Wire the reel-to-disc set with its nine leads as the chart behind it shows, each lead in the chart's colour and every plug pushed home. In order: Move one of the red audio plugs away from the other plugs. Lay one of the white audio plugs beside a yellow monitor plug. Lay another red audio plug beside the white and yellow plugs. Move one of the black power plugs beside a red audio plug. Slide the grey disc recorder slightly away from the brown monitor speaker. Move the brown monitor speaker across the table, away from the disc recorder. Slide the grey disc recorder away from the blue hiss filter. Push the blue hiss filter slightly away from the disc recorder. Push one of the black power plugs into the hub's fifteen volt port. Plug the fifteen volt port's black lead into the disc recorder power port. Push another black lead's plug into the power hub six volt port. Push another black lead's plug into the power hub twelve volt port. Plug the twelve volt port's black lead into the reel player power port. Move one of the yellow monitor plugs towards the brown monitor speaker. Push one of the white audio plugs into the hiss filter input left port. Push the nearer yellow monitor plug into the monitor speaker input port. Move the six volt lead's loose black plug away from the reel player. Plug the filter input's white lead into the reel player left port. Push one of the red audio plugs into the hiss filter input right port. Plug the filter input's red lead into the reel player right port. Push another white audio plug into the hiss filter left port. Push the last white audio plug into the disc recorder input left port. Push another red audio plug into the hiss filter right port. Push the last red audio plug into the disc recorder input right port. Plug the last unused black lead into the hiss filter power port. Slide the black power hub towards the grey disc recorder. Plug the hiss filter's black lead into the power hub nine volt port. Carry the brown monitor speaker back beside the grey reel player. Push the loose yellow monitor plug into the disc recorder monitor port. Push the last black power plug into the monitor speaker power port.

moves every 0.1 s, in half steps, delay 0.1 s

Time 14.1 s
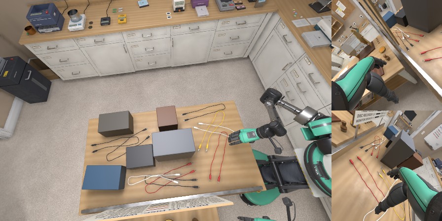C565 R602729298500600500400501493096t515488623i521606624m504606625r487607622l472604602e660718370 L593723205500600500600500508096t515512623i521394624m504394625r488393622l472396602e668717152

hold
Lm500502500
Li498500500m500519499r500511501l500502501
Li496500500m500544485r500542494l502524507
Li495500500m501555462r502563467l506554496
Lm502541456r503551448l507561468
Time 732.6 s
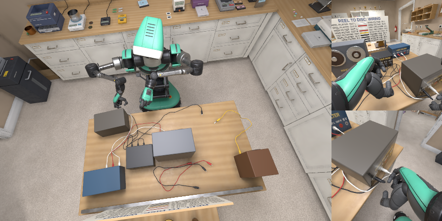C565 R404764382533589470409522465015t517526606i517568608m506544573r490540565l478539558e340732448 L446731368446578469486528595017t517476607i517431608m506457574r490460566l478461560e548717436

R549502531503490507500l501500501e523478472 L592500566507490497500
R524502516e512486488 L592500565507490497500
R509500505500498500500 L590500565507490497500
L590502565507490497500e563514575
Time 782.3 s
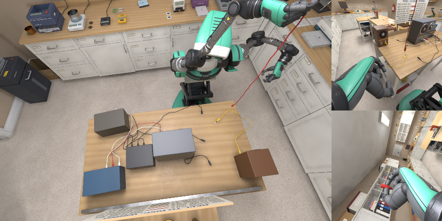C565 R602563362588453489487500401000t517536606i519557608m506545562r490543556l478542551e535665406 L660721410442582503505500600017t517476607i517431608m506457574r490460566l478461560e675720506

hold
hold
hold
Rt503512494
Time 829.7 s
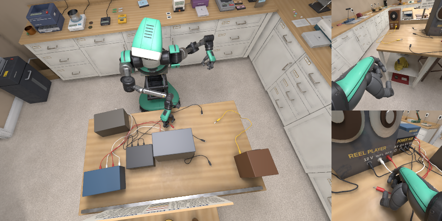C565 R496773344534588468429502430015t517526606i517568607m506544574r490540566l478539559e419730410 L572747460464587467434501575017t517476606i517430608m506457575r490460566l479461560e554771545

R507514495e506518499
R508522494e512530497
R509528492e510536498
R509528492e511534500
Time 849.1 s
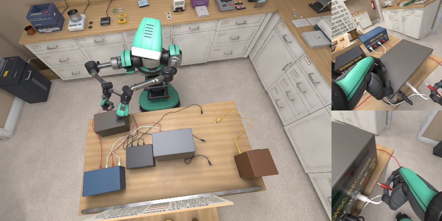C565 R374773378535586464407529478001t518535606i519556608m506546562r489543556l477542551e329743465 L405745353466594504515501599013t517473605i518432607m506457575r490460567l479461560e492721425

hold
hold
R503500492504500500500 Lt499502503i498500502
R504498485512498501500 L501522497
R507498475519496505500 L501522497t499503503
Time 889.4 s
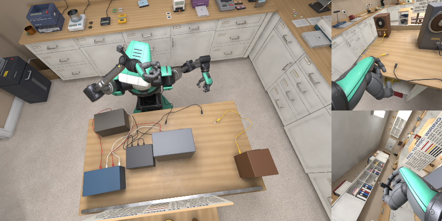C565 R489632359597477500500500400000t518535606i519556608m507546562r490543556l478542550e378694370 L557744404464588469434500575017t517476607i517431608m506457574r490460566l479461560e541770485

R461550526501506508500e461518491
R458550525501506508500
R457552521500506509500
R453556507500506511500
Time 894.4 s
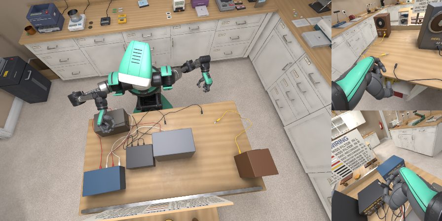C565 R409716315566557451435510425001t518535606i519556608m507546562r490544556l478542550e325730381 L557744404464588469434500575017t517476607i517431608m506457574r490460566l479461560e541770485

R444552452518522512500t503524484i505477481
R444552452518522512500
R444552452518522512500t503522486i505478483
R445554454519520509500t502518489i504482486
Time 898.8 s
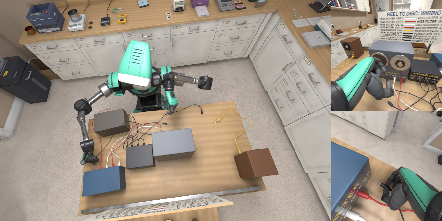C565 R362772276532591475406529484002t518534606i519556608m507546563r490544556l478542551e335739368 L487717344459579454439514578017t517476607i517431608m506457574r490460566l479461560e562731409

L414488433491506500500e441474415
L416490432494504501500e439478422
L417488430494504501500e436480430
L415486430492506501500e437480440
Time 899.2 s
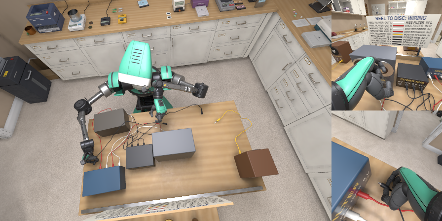C565 R362772276533591475406529484002t518534606i519556608m507546563r490544556l478542551e335738368 L467715327458577451442518579017t517476607i517431608m506457574r490460566l479461560e546724387

L416488432492506501500
L417488431492506501500
L417488430492506501500
L415490430492506501500
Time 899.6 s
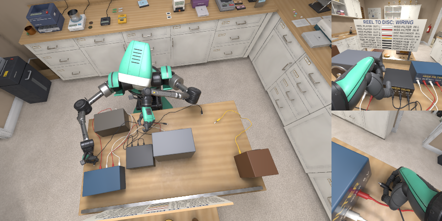C565 R362772276532591475406529484002t518534606i519556608m507546563r490544556l478542551e335739368 L451713315456575450445521581017t517476607i517431608m506457574r490460566l479461560e535721378

L415488430491506500500e425482469
L417488430491506500500
L419488429492506501500
L422494427493506503500
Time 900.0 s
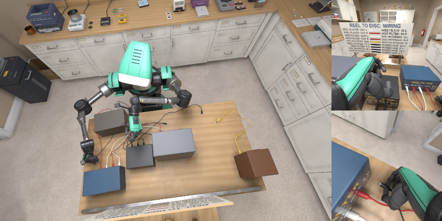C565 R362773276532591475406529484002t518534606i519556608m507546563r490544556l478542551e335739368 L433711300454572448448526582017t517476607i517431608m506457574r490460566l479461560e519718370

L433510422493506503500
L445526419491506504500e445514485
L459542416491506504500
L469554413490508507500
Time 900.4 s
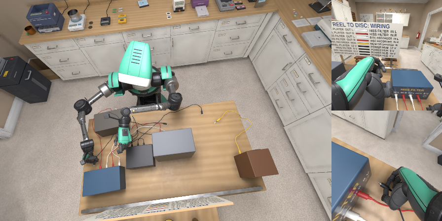C565 R362772276533591475406529484002t518534606i519556608m507546563r490544556l478542551e335739368 L419714284451569447452529583017t517476607i517431608m506457574r490460566l479461560e504720366

L472562412492508508500
L473562409492508508500e456538489
L471560410492508506500e446522495
L473560414492508506500e436524499
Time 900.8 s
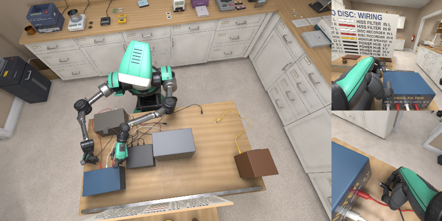C565 R362773276533591475406529484002t518534606i519556608m507546563r490544556l478542551e335739368 L412727265445565447456531584017t517476607i517431608m506457574r490460566l479461560e494727363

L479558426492506506500e435532500
L485558441493504505500
L495546463
L502532484
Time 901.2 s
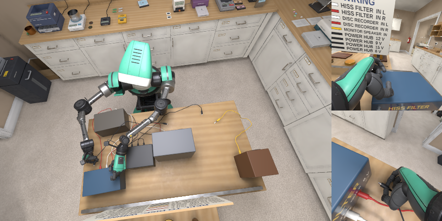C565 R362773276533591475406529484002t518534606i519556608m507546563r490544556l478542551e335739368 L407739252441561447459534585017t517476607i517431608m506457574r490460566l479461560e480733363

L505516496
hold
hold
hold
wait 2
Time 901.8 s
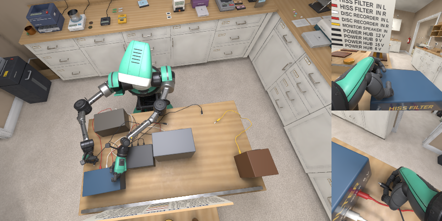C565 R362773276533591475406529484002t518534606i519556608m507546563r490544556l478542551e335739368 L407742251441561447459534584017t517476607i517431608m506457574r490460566l479461560e479736363

L502498499
L502498499
L503498501
hold
hold
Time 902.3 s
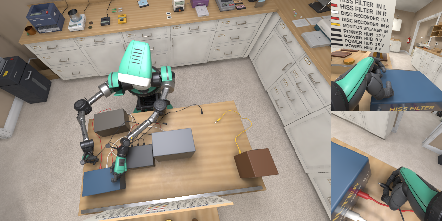C565 R362773276533591475406529484002t518534606i519556608m507546563r490544556l478542551e335739368 L408742251441561447459534584017t517476607i517431608m506457574r490460566l479461560e479736363

hold
L498502501
L498508501
L500512500
L502512499
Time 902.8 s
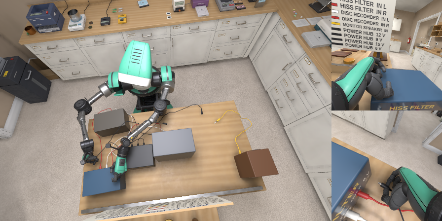C565 R362773276533591475406529484002t518534606i519556608m507546563r490544556l478542551e335739368 L408744251441561447458534584017t517476607i517431608m506457574r490460566l479461560e479737363

L501512502
L501514502
L501514502
L500516500
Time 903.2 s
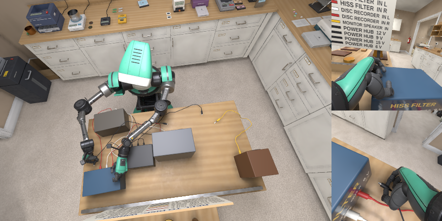C565 R362772276533591475406529484002t518534606i519556608m507546563r490544556l478542551e335739368 L408746251441560447459534584016t519475607i517431608m506457574r490460566l479461560e480738362

L497516499t497501500
L497516497t496502500
Lt494503500
hold
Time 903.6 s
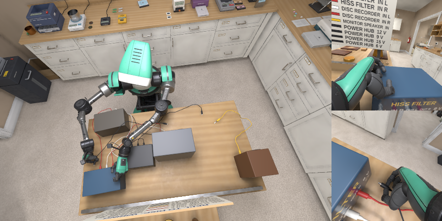C565 R362772276533591475406529484002t518534606i519556608m507546563r490544556l478542551e335739368 L408746251441561447459533585014t521473606i517431608m506457574r490460566l479461560e481738362

L496514495497500499500t493504501
Rt500512493i502489493 Lt492505501
Lt491505501
L496518495t491506501
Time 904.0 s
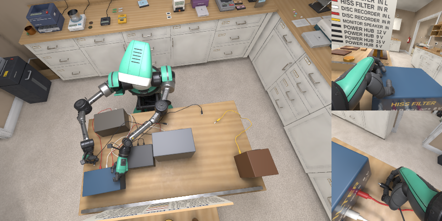C565 R362772276533591475406529484001t517535606i522556608m507546563r490544556l478542551e335739368 L408746251440560447459533585015t520473606i517431608m506457574r490460566l479461560e481738362

Lt490506501
hold
L496520495t489507501
R496502500498500501500t504512493 Lt488508501
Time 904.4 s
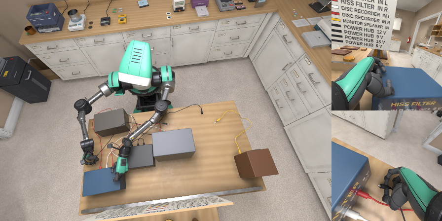C565 R362772276533591475406529484001t516535606i524555608m507546563r490544556l478542551e335739368 L408746251440560447459533585015t520473606i517431608m506457574r490460566l479461560e480738362

R493504505497502503500
R488510516495506509500 Lt487508500
R481514526493510514500 Lt487509501
R474516531491510519500 Lt487509501
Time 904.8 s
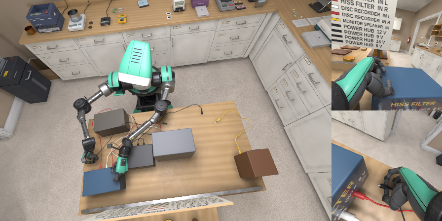C565 R360773279528592471404524485001t516535606i525555608m507546563r490544556l478542551e334739370 L408746251440560448458532585015t519473605i517431608m506457574r490460566l479461560e480738362

R474518531492510521500 Lt487510501
R479520522494508520500 Lt487510500
R488522507495506519500t505514492i497488492 L498520496t487511500
R494520496498504516500 Lt487509499
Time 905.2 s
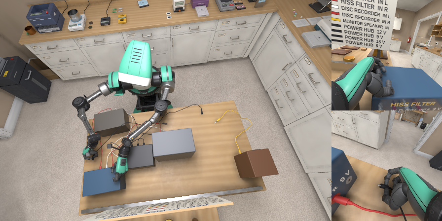C565 R355777284512592464401510490001t516535606i524555608m507546563r490544556l478542551e329741375 L408746251440560447458532585015t519473606i517431608m506457574r490460566l479461560e480738362

R499518487499502512500t505513493i498489493 Lt488509498
R500512485499500507500i501489494 Lt489509500
R501508488t502513493i502490494 L500520496t490510499
R503504492 Lt490510500
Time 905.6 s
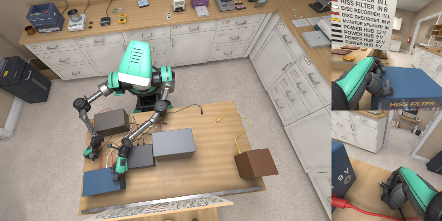C565 R354780282505593463400502491001t520534606i518556608m507546563r490544556l478542551e330742373 L408746251440560447458532585014t518473605i517431608m506457574r490460566l479461560e480738362

Lt491510499
Lt492511501
Lt493510500
Lt493511501
Lt494510500
L498518496t494511501
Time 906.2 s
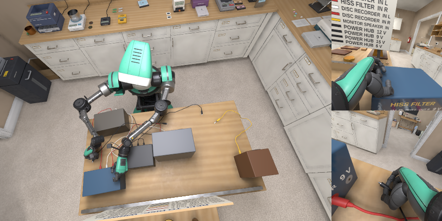C565 R355780282505593463400502491001t519535606i519556608m507546563r490544556l478542551e331742372 L408746251440560447458533585015t519473605i517431608m506457574r490460566l479461560e480738362

Lt494510500
L497518497t494510501
L497520497t495510500
Lt495510501
Rt501507497i501494497 Lt495510500
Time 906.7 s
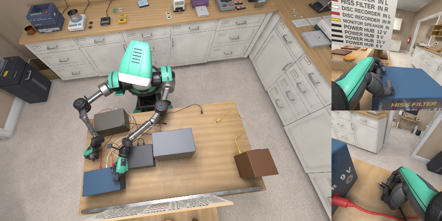C565 R355780282505593463400502491001t519535606i519556608m507546563r490544556l478542551e331742372 L408746251440560447458533585016t521474606i517431608m506457574r490460566l479461560e480738362

Rt500501500i500499500 Lt494510501
Rt500499500i500501500 Lt494509500
Rt500498500i500502500 L495520498t494510501
Rt500498499i500502499 Lt494509500
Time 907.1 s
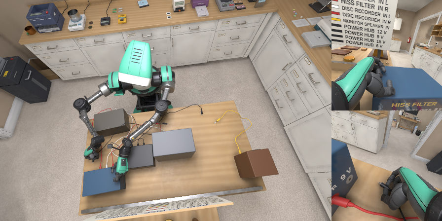C565 R355780282505593463400502491004t519533606i518558609m507546563r490544556l478542551e331742372 L409746251440560447458533585016t521475606i517431608m506457574r490460566l479461560e481738362

Rt500497500i500502499 L493520499
Rt499492501i499509500m500499504r500499502l500499501
Rt499492502i499509500m500498507r500498506l501497503
Rt498496500m500498507r500499504l500498504
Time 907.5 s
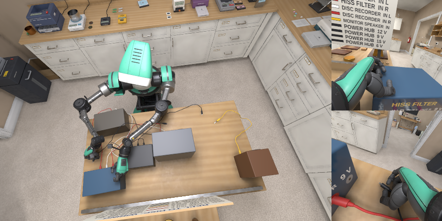C565 R355780282505593463400502491012t519527607i518563608m507545565r490543557l478542551e331742372 L409746251440560447458533585016t522474605i517431608m506457574r490460566l479461560e481738362

Rt499500499m500499507r500498506l501498506 Lt494510501
Rt499502499 Lt494509500
Rm500500503l501500504 Lt494510501
Rr500500502l500500502 Lt494509500
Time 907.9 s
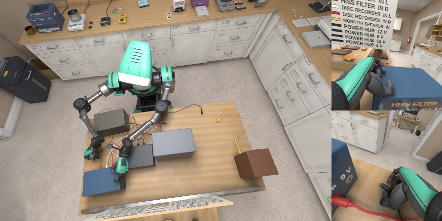C565 R355780282505593463400502491015t517526606i517568608m507543573r490540564l479539558e331742372 L409747251440560447458533585016t522474605i517431608m506457574r490460566l479461560e481738362

Lt493510501
R497500499l500500501 Lt493509500
R497496499 L492520497t493510501
R497490499500498500500r500500501 Lt493509500
R497482503496496500500 Lt493510501
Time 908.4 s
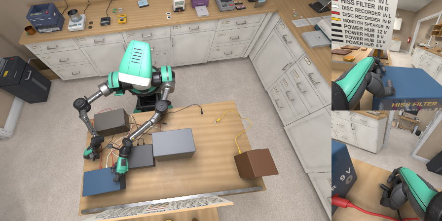C565 R355779282505593463400502491014t517527606i517568608m507543574r490541566l479539559e331742373 L409746251440560447458533585016t522475606i517431608m506457574r490460566l479461560e481738362

R497476508493494499500 Lt493509500
R495474513488490499500m500500501
R491478515488488499500
R492486512490490498500
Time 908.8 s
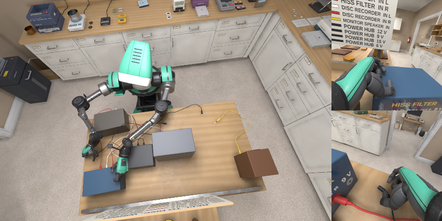C565 R354774284508590457401502485014t517527606i517568608m507543574r490541566l479539560e328741376 L409747251440560447458533585016t522475605i517431608m506457574r490460566l479461560e481738362

R496492506493492499500
R498500501
hold
hold
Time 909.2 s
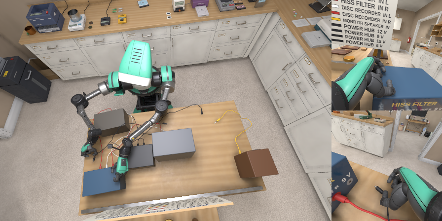C565 R354772286510588454402502481014t517527606i517568608m507543575r490541566l479539560e324742381 L409747251440560447458533585016t522475605i517431608m506457574r490460566l479461560e481738362

R499502498
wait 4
R498506496 Lt492509501
R498506495 Lt492509500
Lt492509501
Lt492509500
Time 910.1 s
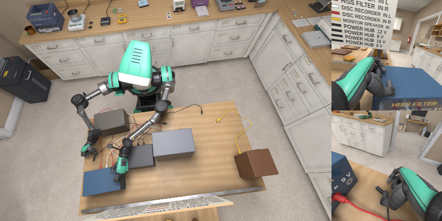C565 R354773285510588454402502481014t517527606i517568608m507543575r490541566l479539560e324742381 L409746251440560447458533585016t521475605i517431608m506457574r490460566l479461560e481738362

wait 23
Lt493509500
Lt493509501
Lt493509500
hold
hold
R499504498502506499500
R503506497502512499500
R506508493500520500500e519492474 Lt493510501
R508510492500528500500 Lt493509500
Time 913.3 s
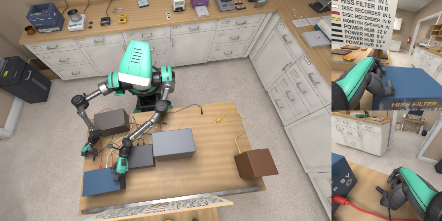C565 R354773285508588454401502486014t517527606i517568608m507543575r490541566l479539560e325742379 L408746251440560447458533585016t521475605i517431608m506457574r490460566l479461560e481738362

R508512492500532500500 Lt493510501
R508514492500532500500 Lt493509500
R507518490500524500500 Lt493509501
R504522489502516499500 Lt493509500
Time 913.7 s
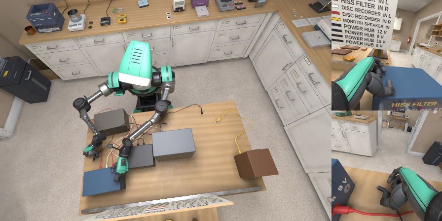C565 R355775284498588452400502508014t517527606i517568608m507543575r490541566l479539560e331741373 L409746251440560447458532585016t521475606i517431608m506457574r490460566l479461560e481738362

R500526489502508499500
R498526490
R499522492
R498520495
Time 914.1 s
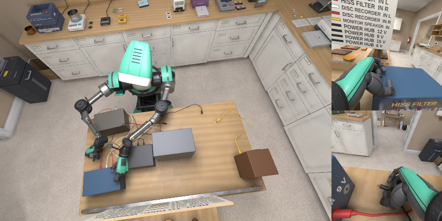C565 R355779282495588453401502514014t517527606i517568608m507543575r490541566l479539560e334742369 L409746251440560447458533585016t521474605i517431608m506457574r490460566l479461560e481738362

R498522496503500501500 L492522497t493510501
Lt493509500
R498506495502500499500 Lt493510501
L491522495t493510500
R498506495502500499500 Lt492511501
Lt492511500
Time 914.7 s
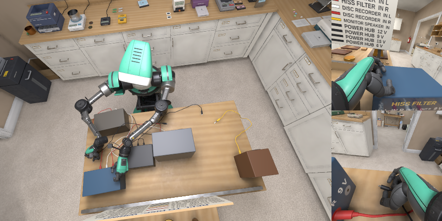C565 R355778282496587451401503514014t517527606i517568608m507543575r490541566l479539560e334743369 L409747251440560447458533585014t522473605i517431608m506457574r490460566l479461560e480739362

Lt492511501
R498504495 Lt492511500
R498496495 Lt492511501
R499490494 Lt492511500
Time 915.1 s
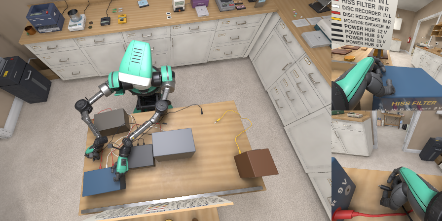C565 R355778282496587452401503514014t517527606i517568608m507543575r490541566l479539560e334743369 L409747252440560447458533585014t522473605i517431608m506457574r490460566l479461560e481739362

R498504496 Lt492511501
Re500490500 Lt492509500
R497510499e499474503 Lt492510501
R501500497e500462504 Lt492509500
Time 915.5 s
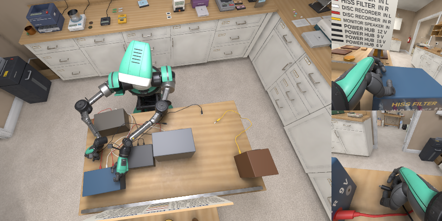C565 R355778281496588452401503514014t517527606i517568608m507543575r490541566l479539560e334742369 L409747251440560447458533585016t522474605i517431608m506457574r490460566l479461560e481739362

Re503458503
Re507456501
Re508454503 Lt491510501
Re510454502 Lt492509500
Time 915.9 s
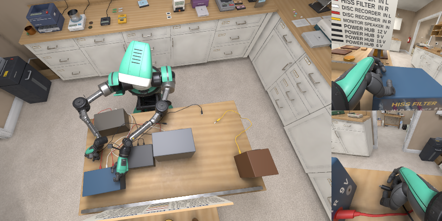C565 R355778281496588452401503514014t517527606i517568608m507543575r490541566l479539560e335733370 L409747251440560447458533585015t522474605i517431608m506457574r490460566l479461560e481739362

Re512454503 Lt492510501e497510499
R501502497e516456502 Lt492509500
Re519454503 Lt492510501
Re515462504 Lt492509500
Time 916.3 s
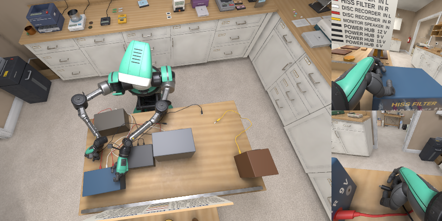C565 R355778281496588452401503515014t517527606i517568608m507543575r490541566l479539560e338721370 L408746251440560447458532585015t521474605i517431608m506457574r490460566l479461560e481738362

Lt492510501
Lt492509500
Lt492510501
Lt492509500
Lt492510501
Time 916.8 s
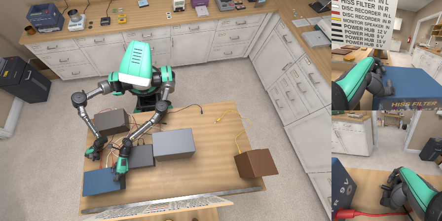C565 R355778281496588452401503514014t517527606i517568608m507543575r490541566l479539560e339719371 L408746251440560447458532585016t521474605i517431608m506457574r490460566l479461560e481738362

Lt492509500
Lt492510501
Lt492509500
Lt492510501
Lt492509500
Lt492510501
Lt492509500
Lt492510501
Lt492509500
R498502496 Lt492510501
Lt492509500
Lt492510501
Lt492509500
Lt492510501
Lt492509500
Lt492510501
Lt492509500
Lt492510501
Lt493509500
Lt492510501
Lt493509500
Lt492510501
R498502501503500501500 Lt493509500
R497502503507498501500e496508500 Lt492510501
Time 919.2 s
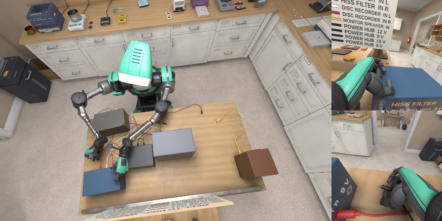C565 R355778281496588452401503515014t517527606i517568608m507543575r490541566l479539560e339719371 L408747251440560447458532585015t521474605i517431608m506457574r490460566l479461560e481738362

R496506502507498501500 Lt493509500
R495514498506500499500e498516495 Lt492510501
R498518496e499520492 Lt493509500
R498516496e498516495 Lt492510501
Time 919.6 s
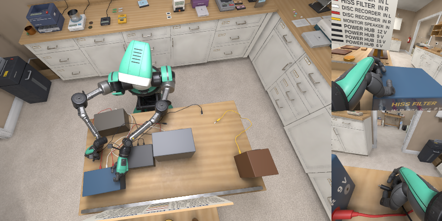C565 R355780282496590456401502514014t517527606i517568608m507543575r490541566l479539560e339721370 L408747251440560447458532585015t521474605i517431608m506457574r490460566l479461560e481738362

R498510496e499506498 Lt493510500
Re501502497 Lt492510501
Lt492509500
Lt492510501
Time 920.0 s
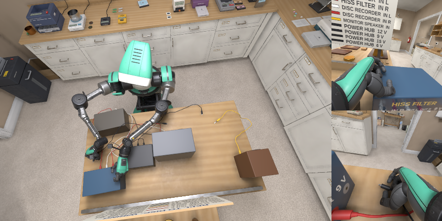C565 R355781282495590456401502514014t517527606i518568608m507543575r490541566l479539560e338723370 L409747251440560447458532585016t522474605i517431608m506457574r490460566l479461560e481738362

Lt492509500
Lt492510501
Ri499500500 Lt492509500
Lt492510501
Lt492509500
Lt492510501
Lt492509500
Lt492510501
Lt492509500
Lt492510501
Ri500500501 Lt492509500
Lt492510501
Rt500504500i500496501 Lt492509500
Rt500505500i500495500 Lt492510501
R498502496e496510500 Lt492509500
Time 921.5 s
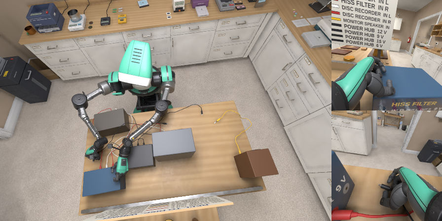C565 R355781282495590456401502514013t517527606i517567608m507543575r490541566l479539560e338723370 L409747251440560447458532585015t522474605i517431608m506457574r490460566l479461560e481738362

Ri501495500 Lt492510501
Ri500495500 Lt492509500
R499502498500500500500t500502500i500495500 Lt492510501
R499502498t500503500i500495500 Lt492509500
